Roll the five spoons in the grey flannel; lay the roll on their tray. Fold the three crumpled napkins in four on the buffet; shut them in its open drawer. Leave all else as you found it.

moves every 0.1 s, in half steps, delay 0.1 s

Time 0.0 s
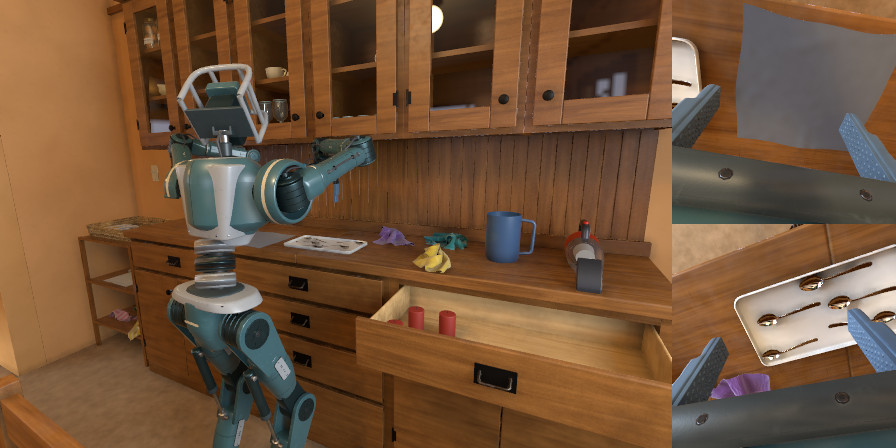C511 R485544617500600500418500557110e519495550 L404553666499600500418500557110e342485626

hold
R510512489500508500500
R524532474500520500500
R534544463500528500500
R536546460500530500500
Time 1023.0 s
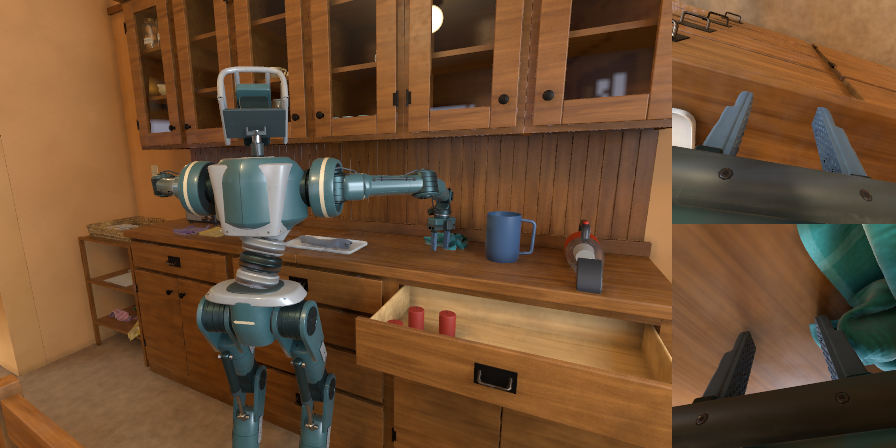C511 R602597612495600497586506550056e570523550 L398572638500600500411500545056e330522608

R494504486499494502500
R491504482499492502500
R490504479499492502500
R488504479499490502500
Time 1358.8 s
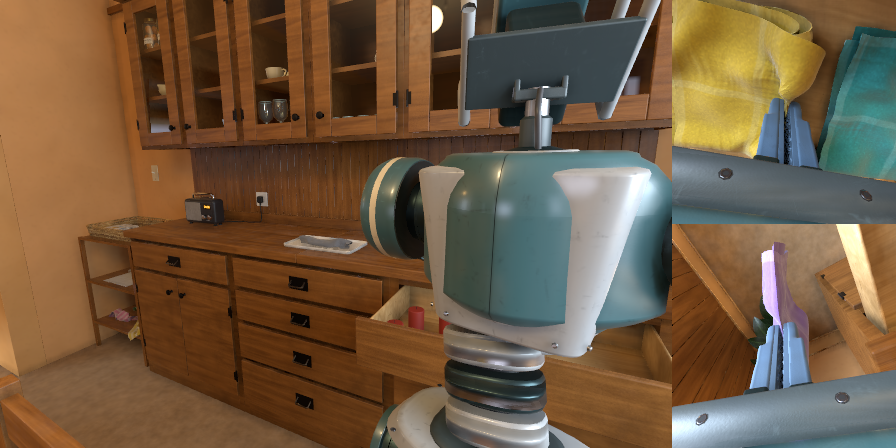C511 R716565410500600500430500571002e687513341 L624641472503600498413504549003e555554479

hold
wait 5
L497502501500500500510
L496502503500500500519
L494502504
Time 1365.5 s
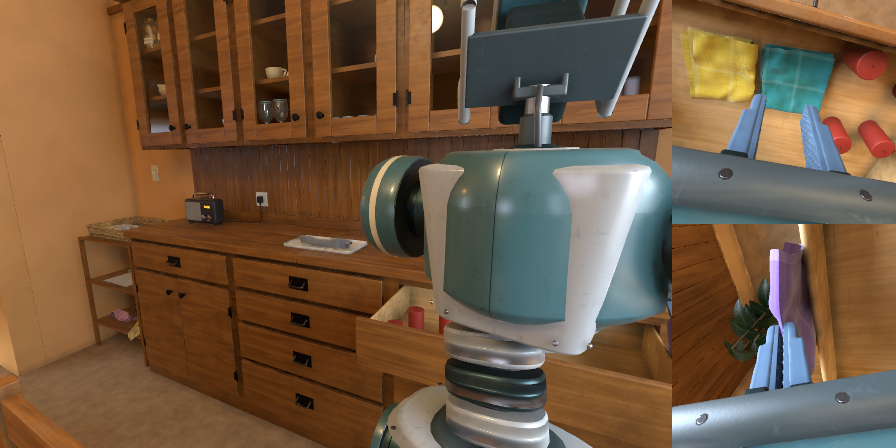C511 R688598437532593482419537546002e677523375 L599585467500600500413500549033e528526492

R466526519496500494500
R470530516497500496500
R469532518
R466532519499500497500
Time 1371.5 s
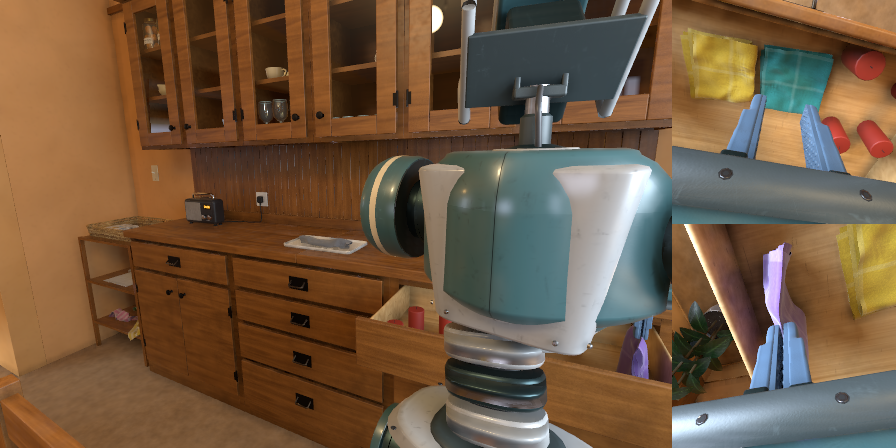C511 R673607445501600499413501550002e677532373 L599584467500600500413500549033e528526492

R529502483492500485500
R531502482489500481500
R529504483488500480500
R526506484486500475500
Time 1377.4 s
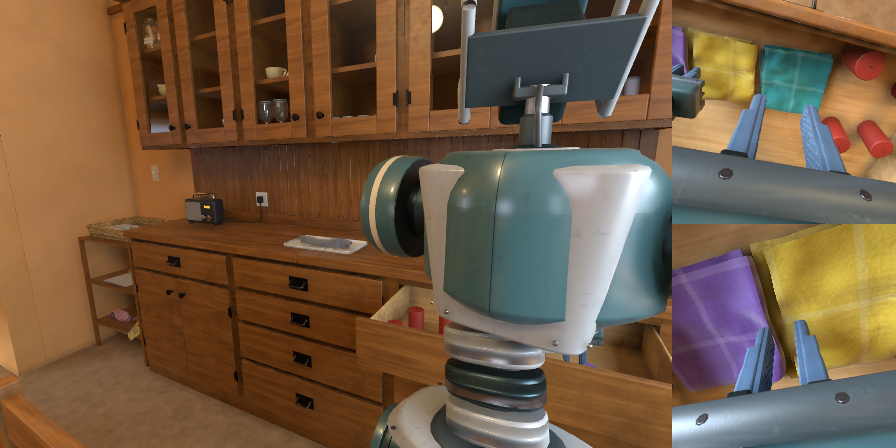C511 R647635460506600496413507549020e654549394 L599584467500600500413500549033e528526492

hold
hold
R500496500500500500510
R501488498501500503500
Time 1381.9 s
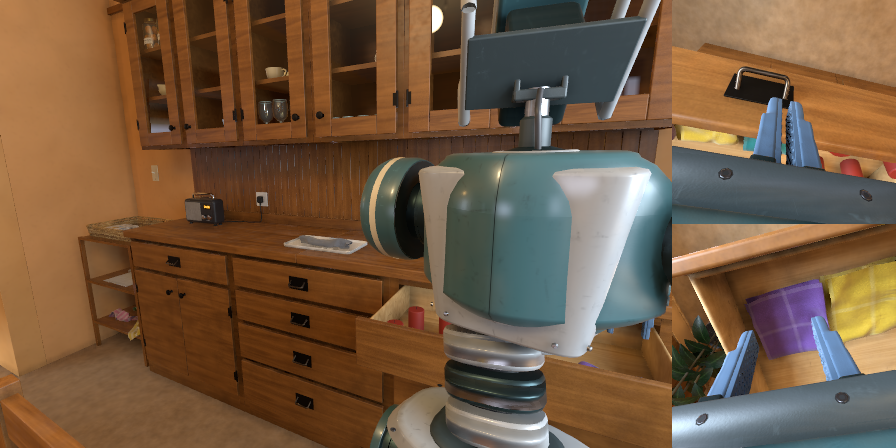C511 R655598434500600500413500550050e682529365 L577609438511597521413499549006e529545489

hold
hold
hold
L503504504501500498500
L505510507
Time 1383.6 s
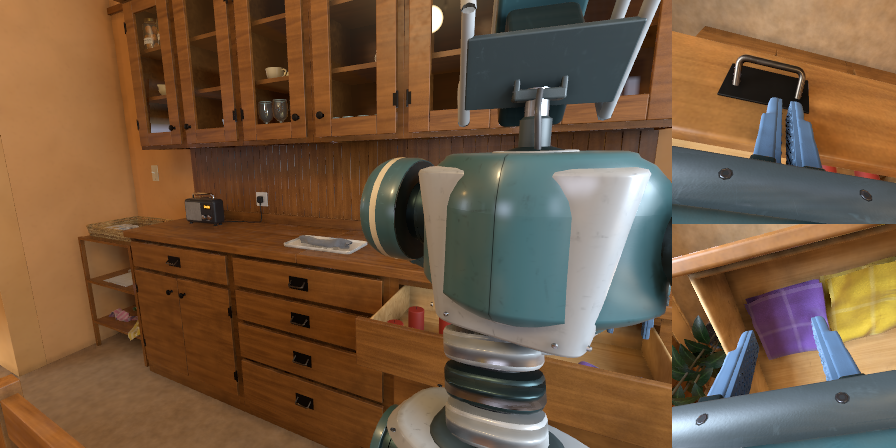C511 R655598434500600500413500550050e682529365 L584619445516595527413500550006e529548488

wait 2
L503500504
L504500509
L505500512502500501500
L506500510503500499500
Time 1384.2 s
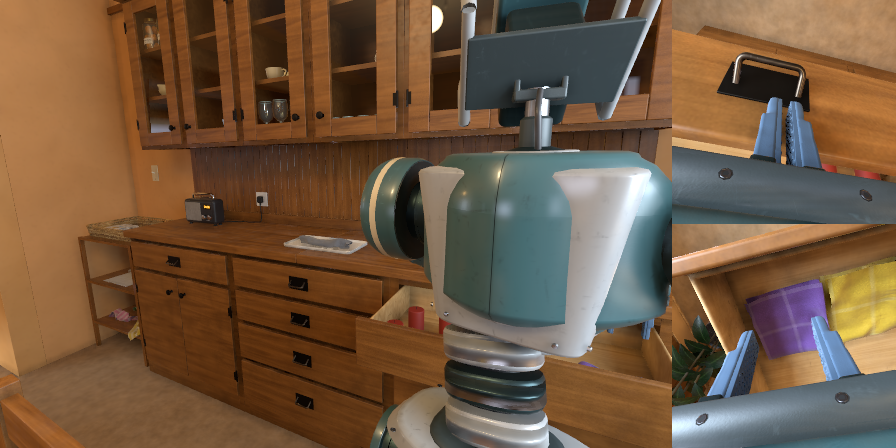C511 R655598434500600500413500550050e682529365 L584619446516595527413500549006e529548488

L507500508
L506500510503500499500
L509500513
L508500515504500497500
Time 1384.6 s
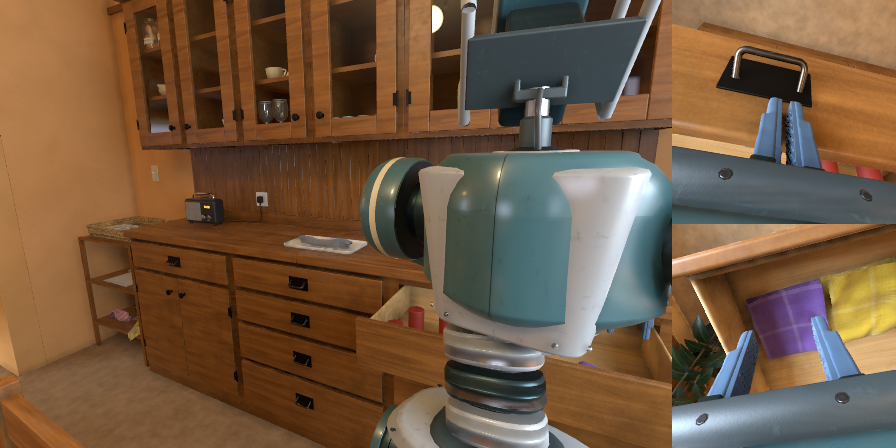C511 R655598434500600500413500550050e682529365 L585620448516595528413500550006e529547488

L508500515
L508500515504500497500
L510500516e505490503
L509500518505500498500
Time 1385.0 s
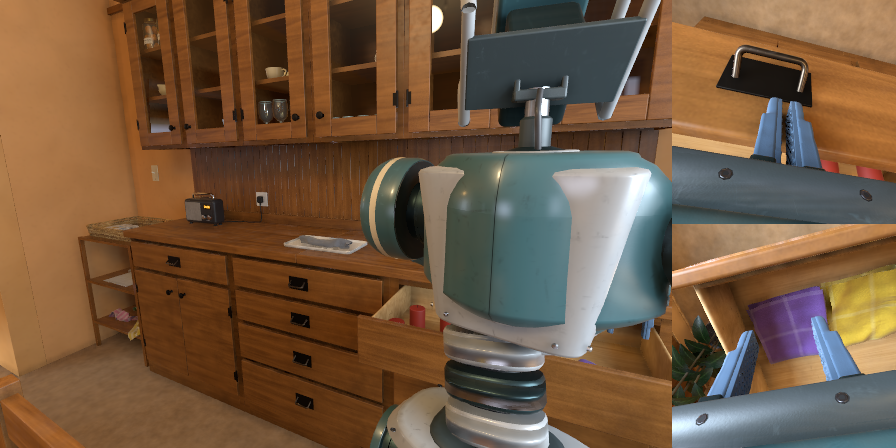C511 R655598434500600500413500550050e682529365 L586620451517594529413500550006e529547488

L511500519
L511500519504500497500
L512500521504500497500
L511500519505500498500
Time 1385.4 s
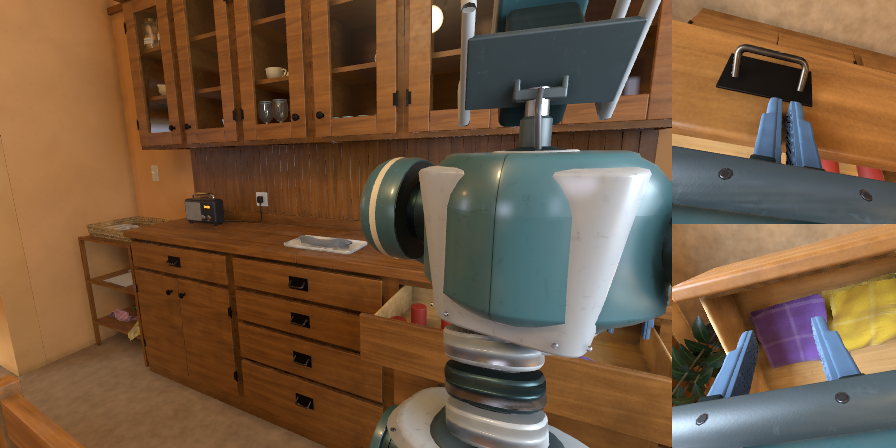C511 R655598434500600500413500550050e682529365 L588620454518593532413500550006e529545489

L508500515
hold
hold
hold
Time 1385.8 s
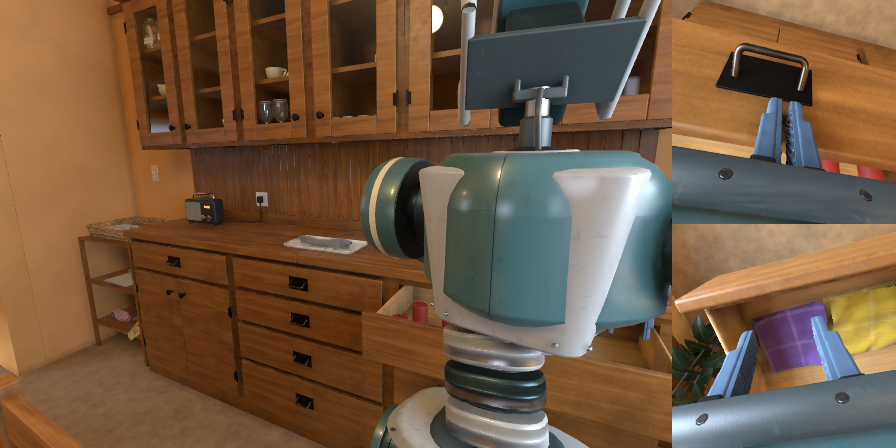C511 R655598434500600500413500550050e682529365 L590620457519592534413500550006e529545489

L504500506502498496500
L505500512504498496500
L509500518506500496500
L511500519506500496500
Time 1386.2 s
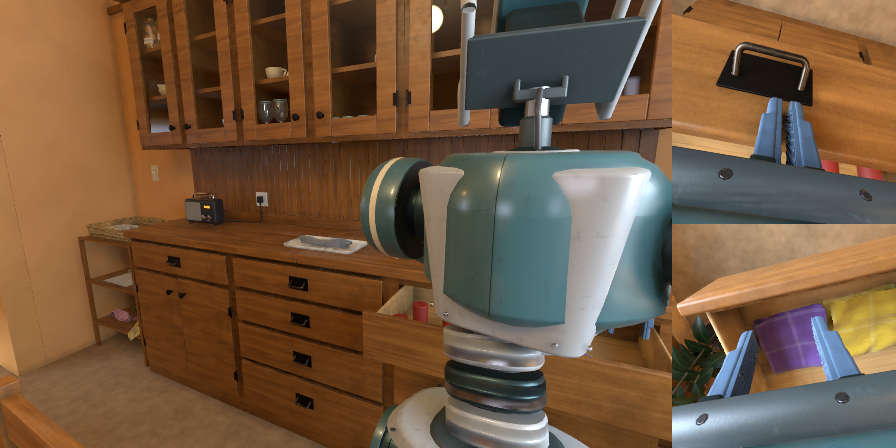C511 R655598434500600500413500550050e682529365 L591620458520591535413500549006e529545489

L513500522507500495500
L514500525509500496500
L515500528509500496500
L515500528509500496500e504494502
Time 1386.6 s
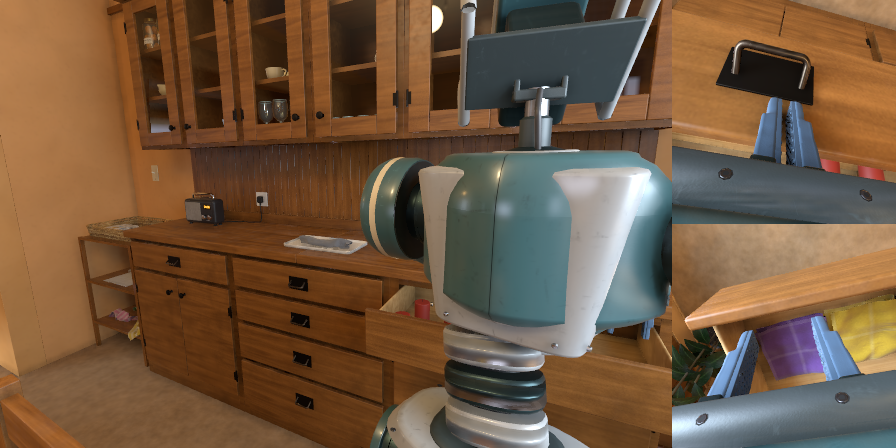C511 R655598434500600500413500550050e682529365 L593620463523589540413500549006e529545489

L514500530509500496500e504494502
L516500530509498496500e504496502
L517500529509498496500e501498503
L515500528510500494500e502498501
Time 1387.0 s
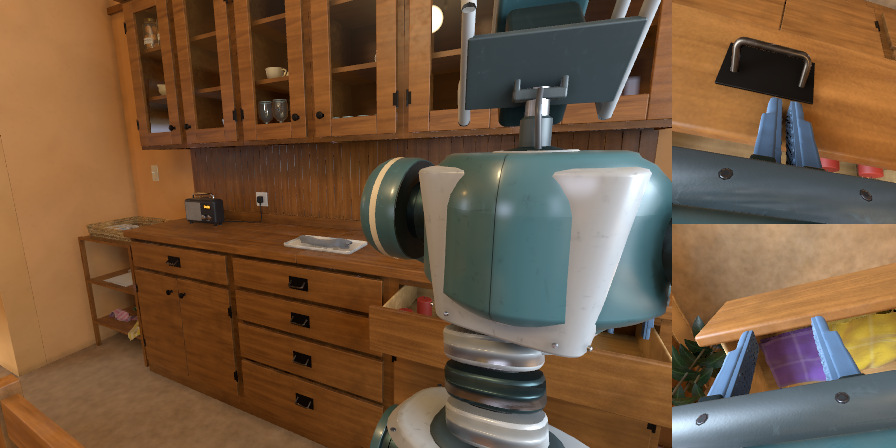C511 R655598434500600500413500550050e682529365 L597620469526585546413500549006e530544489

L515500528510500494500
L515500528509500496500
L517502529507500495500
L515502528507500495500
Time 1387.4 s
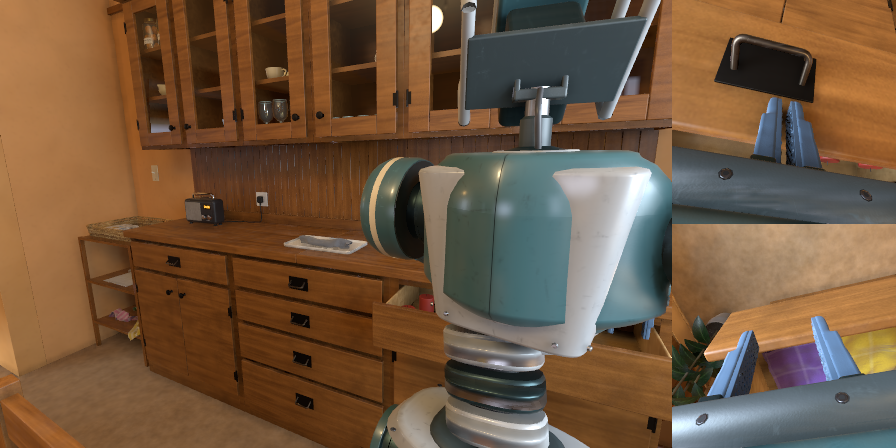C511 R655598434500600500413500550050e682529365 L600620474529581551413500549006e530544489

L515502528509500496500
L516502526509500496500
L515502528509500496500
L515502528507500495500
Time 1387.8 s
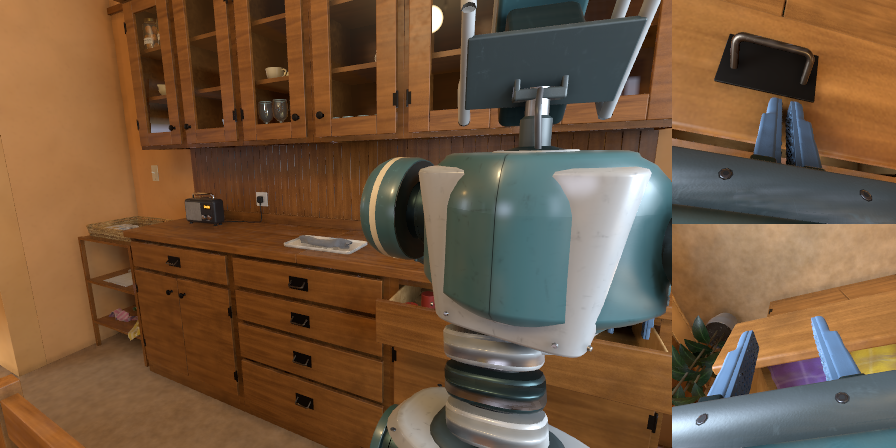C511 R655598434500600500413500550050e682529365 L603620480532576556413500549006e531545489

L515500528507500495500e509496500
L515500528509500496500
L517500529509500496500
L515500528509500496500
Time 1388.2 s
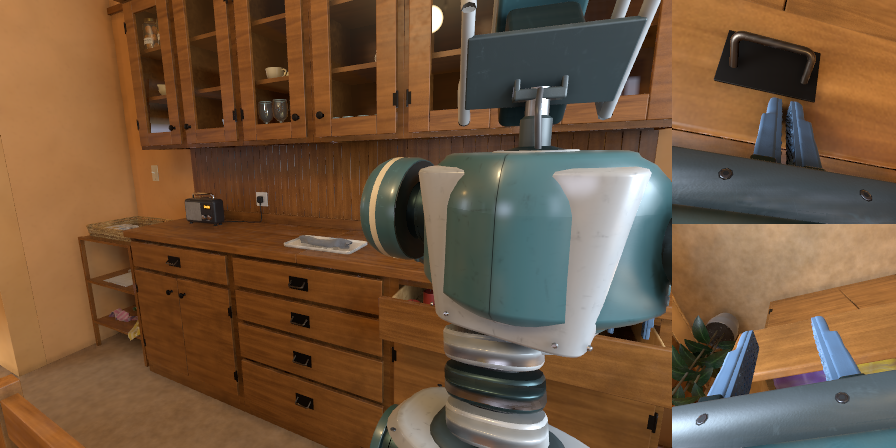C511 R655598434500600500413500550050e682529365 L606620486535571561413500549006e532545488

L515500528509500496500
L515500528509498496500
L515500528509498496500
L515500528507500495500
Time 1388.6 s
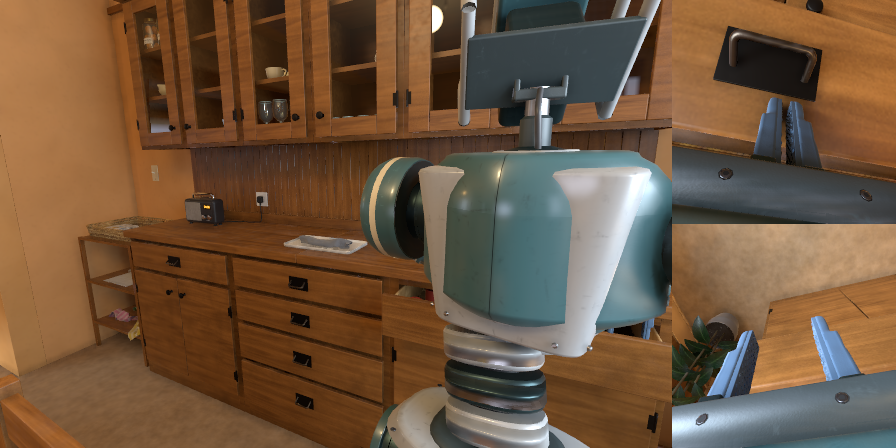C511 R655598434500600500413500550050e682529365 L610621492537566565413500549006e533546488

L515500528507500495500
L516500530509500496500e510502498
L516500530509500496500e512500499
L515500528509500496500e510500498
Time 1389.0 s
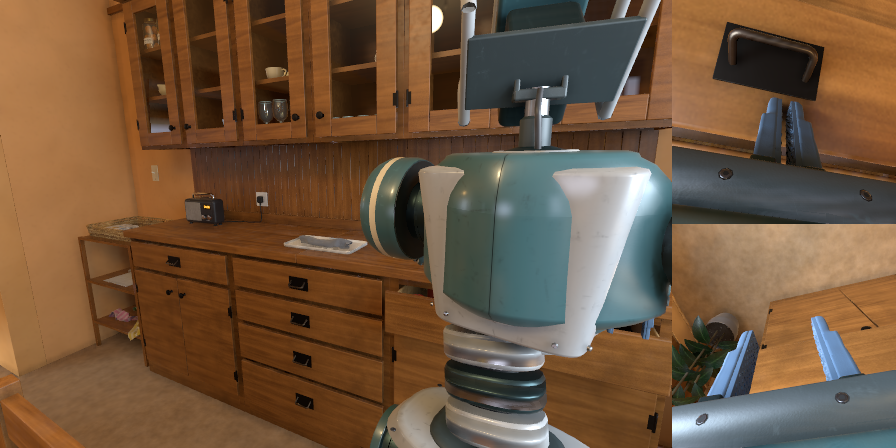C511 R655598434500600500413500550050e682529365 L613621498539561569413500549006e534547488

L515500528507500495500e508502497
L515500528506500496500e508504497
L518500531504500497500e512500499
L519500534
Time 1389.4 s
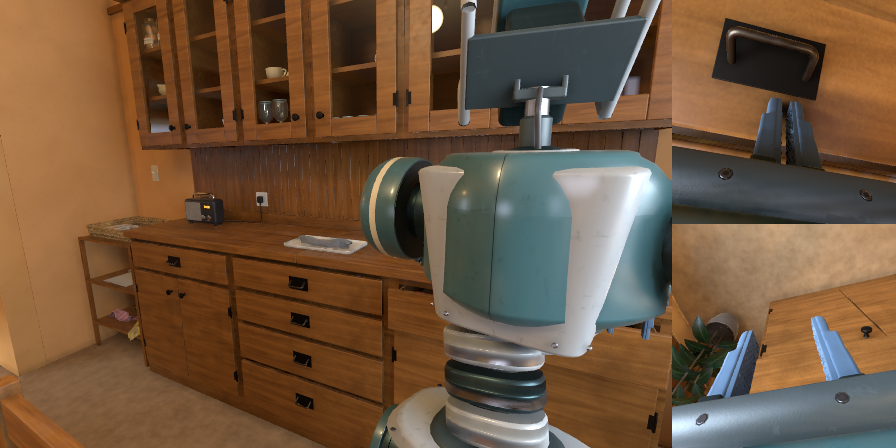C511 R655598434500600500413500550050e682529365 L616621503541556572413500549006e536547487

L515500528
L512500521
L508500515
L507500513
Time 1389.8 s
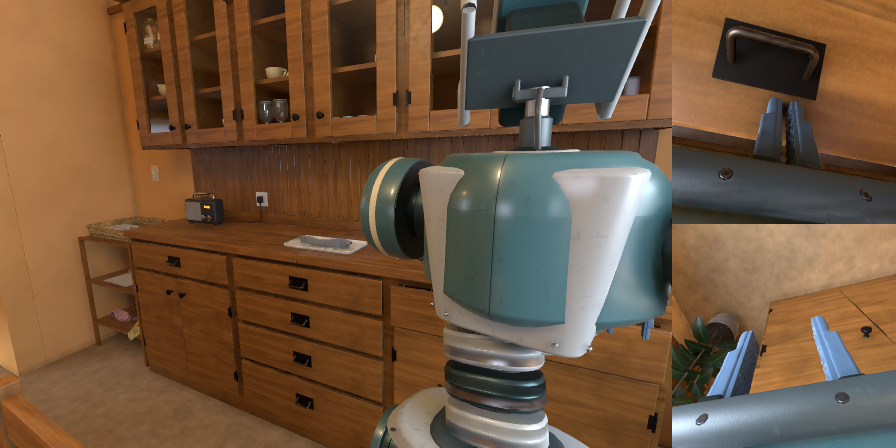C511 R655598434500600500413500550050e682529365 L619621509541556572413501549006e538547487

L504500509
hold
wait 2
L503502504502500501500
L505504507504500500500
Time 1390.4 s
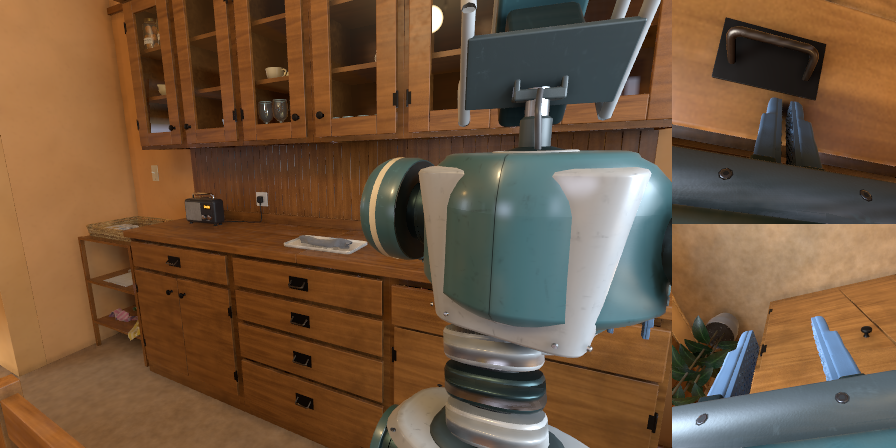C511 R655598434500600500413500550050e682529365 L620621510541556572413501549006e538547487

L505504507
L505504507
L505502507501500498500
L504502509503500499500
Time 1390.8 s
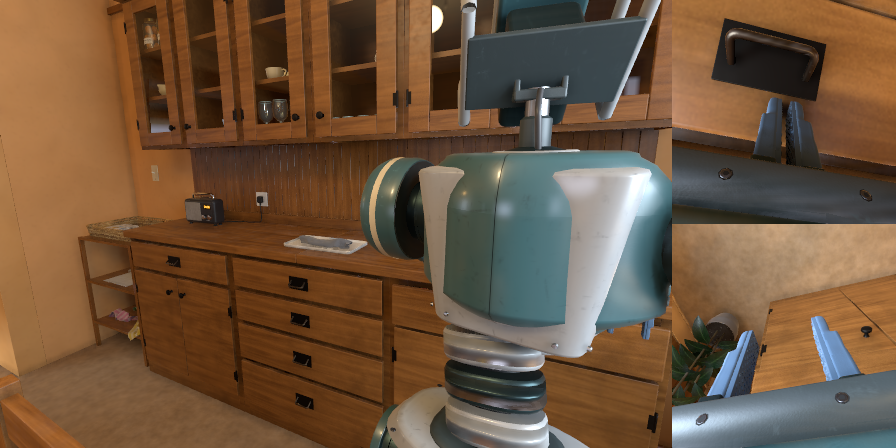C511 R655598434500600500413500550050e682529365 L621621511541554573413500549006e539547487

L504502509503500499500
L504502509
L505500507501500498500
L505500507503500499500
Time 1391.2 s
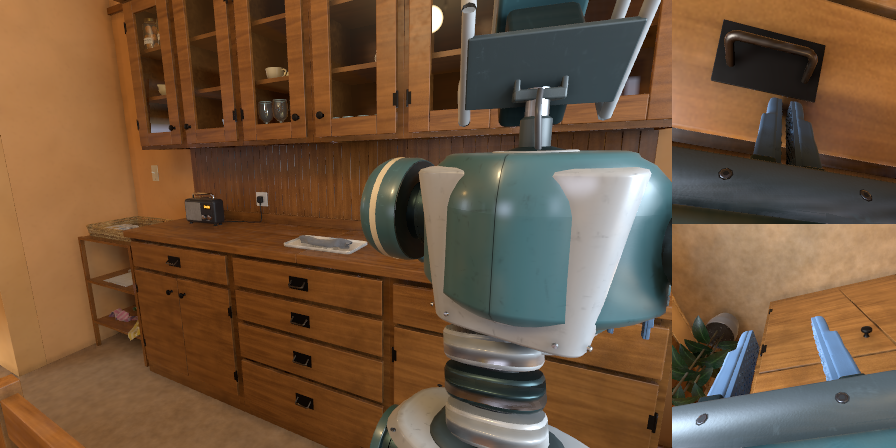C511 R655598434500600500413500550050e682529365 L622621513542553574413500549006e540548486

L504500506503500499500
L504500504
L504500506501500498500
L504502506503500499500
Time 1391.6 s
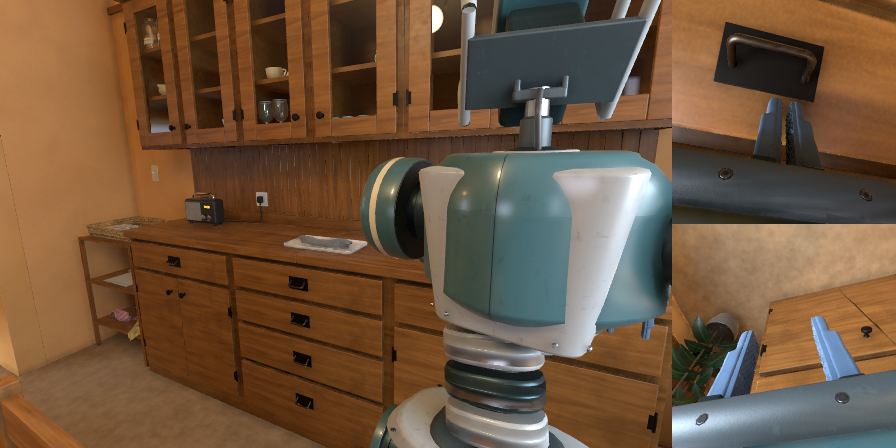C511 R655598434500600500413500550050e682529365 L623621515542551575413500549006e540548486

L504502506
L504500506
L505498507501500498500
L505498507
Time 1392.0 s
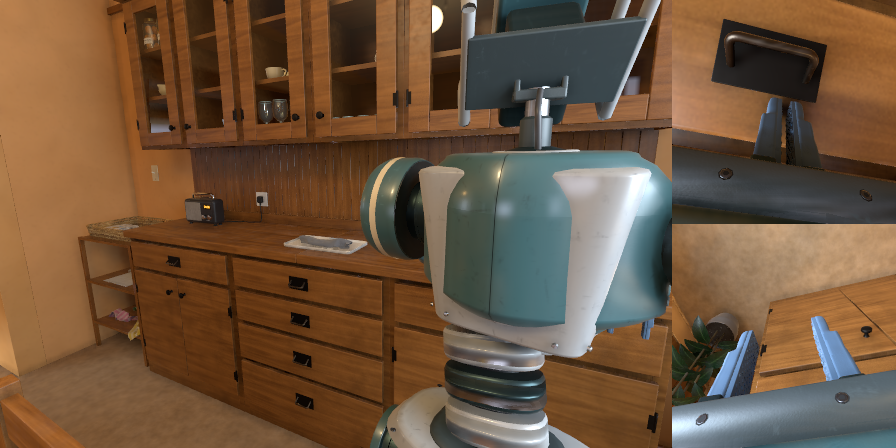C511 R655598434500600500413500550050e682529365 L624621516542550575413499549006e541549486

L506498510e509494500
L507498513
L500500500500500500500
hold
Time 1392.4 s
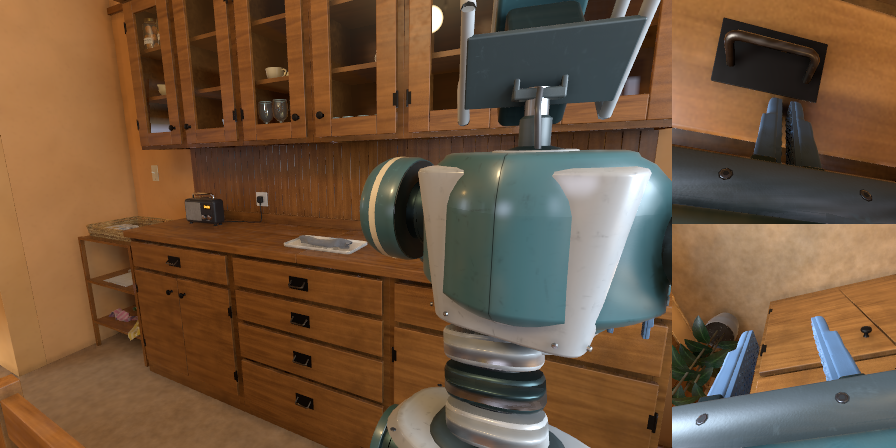C511 R655598434500600500413500550050e682528365 L624621516543550575413500549006e542548485

hold
hold
hold
hold
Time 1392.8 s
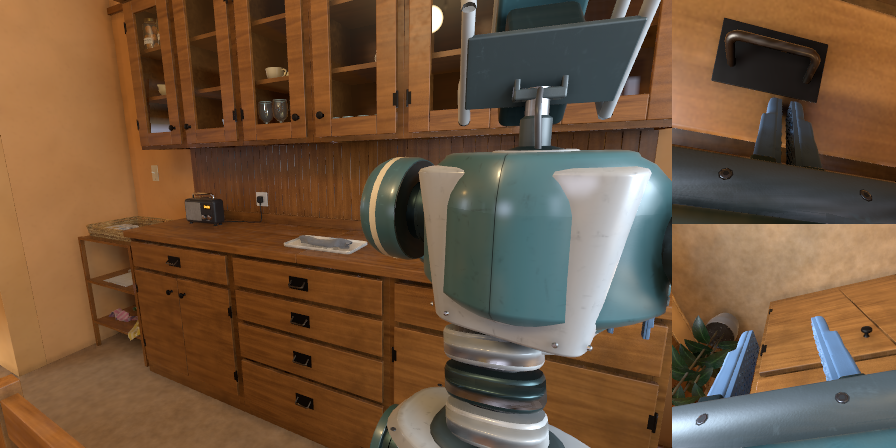C511 R655598434500600500413500550050e682529365 L624621516543550575413500549006e542548486

R500500500500500500510 L497498496500500500514
R500498500 L494498490
R499496497 L488496480497500501500
R499494497500500500525 L482494469494500504540
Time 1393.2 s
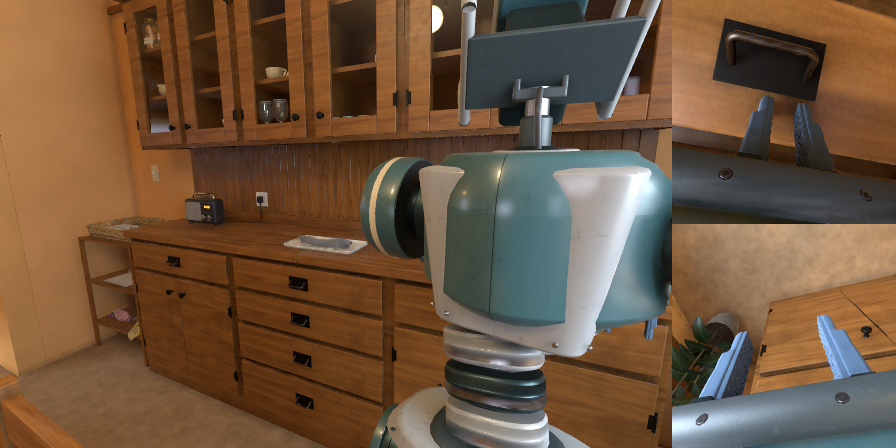C511 R655598434500600500413500550060e682528365 L623621515543550575413500549020e541548486

R499492497 L475488461491500504540
R499490497 L470482453487500507540
R499488497 L466474452484500510532
R499488497 L466470452481500511500
